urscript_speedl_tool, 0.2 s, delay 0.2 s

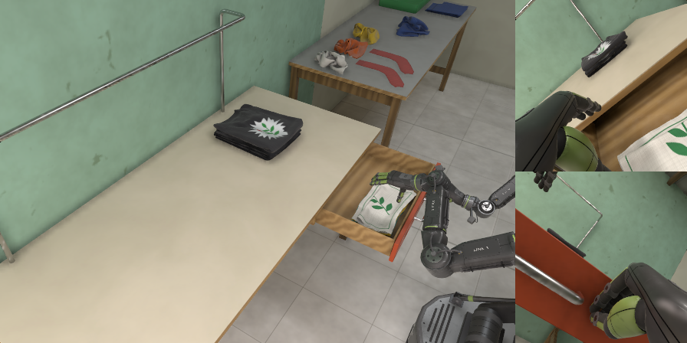R 793 1248 1389, -69 58 44, -48 -82 31, 0, tips 14 39 124, 21 48 125, 4 47 124, -12 51 122, -28 53 109. L 540 1100 1249, -27 94 21, 74 35 -58, 96, tips 15 12 123, 21 -104 125, 4 -107 125, -13 -107 121, -28 -104 102. Base. Camera 1968, 2 63 77, 100 -3 0

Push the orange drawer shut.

speedl(in_tool([0.002, 0.034, 0.057, 0.00, 0.00, 0.00]), a=5) # right
rq_move(255) # right
set_thumb([0.000, 0.000, 0.000]) # right
set_index([0.000, 0.000, 0.000]) # right
set_middle([0.001, 0.006, 0.000]) # right
set_ring([0.000, 0.000, 0.000]) # right
set_little([0.000, 0.000, 0.000]) # right
speedl(in_tool([0.000, -0.002, 0.002, 0.00, 0.00, 0.00]), a=5) # left
rq_move(0) # left
set_thumb([0.000, 0.000, 0.000]) # left
set_index([0.000, 0.000, 0.000]) # left
set_middle([0.000, 0.000, 0.000]) # left
set_ring([0.000, 0.000, 0.000]) # left
set_little([0.000, 0.000, 0.000]) # left
set_base([0.000, 0.000, 0.00])
